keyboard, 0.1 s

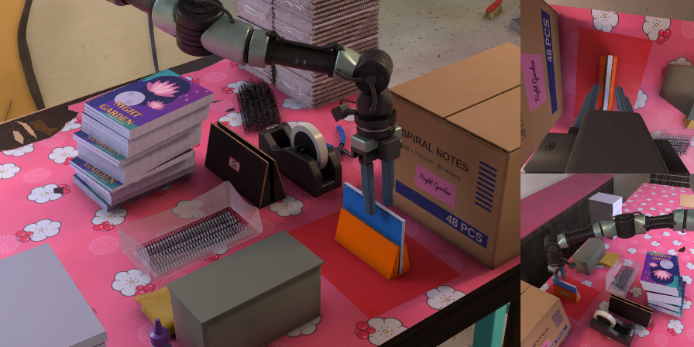R 171 817 1162, 6 99 -9, -82 0 -58, 30. Camera 940, -2 54 84, 100 4 0

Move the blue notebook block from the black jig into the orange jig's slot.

> a3 r18 w2 z40
